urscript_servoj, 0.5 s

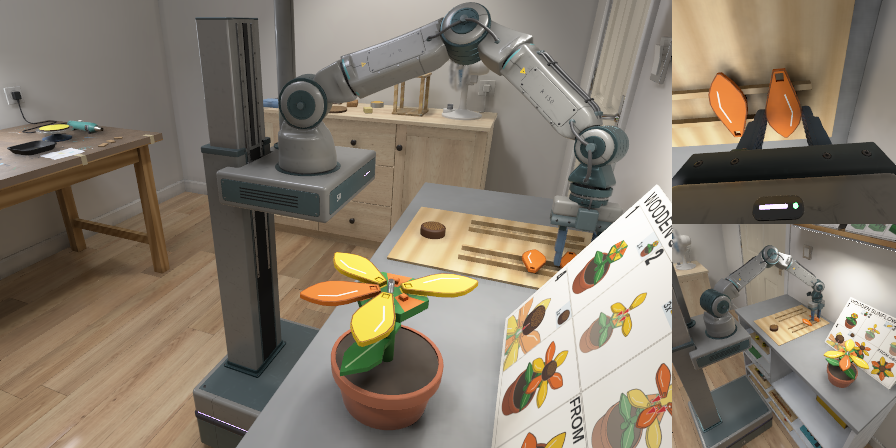R joints -15 63 -37 76 34 52 63, 679 -90 39, 0 -11 -99, 100 1 0, 44. Torso joints 539. Base. Camera 554 -963 460, -36 84 -41, 92 40 0
servoj([-0.2600, 1.0913, -0.6492, 1.3224, 0.5922, 0.9105, 1.1002])
rq_move(153)
set_torso([0.539])
set_base([0.000, 0.000, 0.0000])

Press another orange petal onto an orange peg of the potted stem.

servoj([-0.1755, 0.8831, -0.6687, 1.4762, 0.5232, 0.9124, 0.7636])
rq_move(181)
set_base([0.000, 0.000, -0.0003])
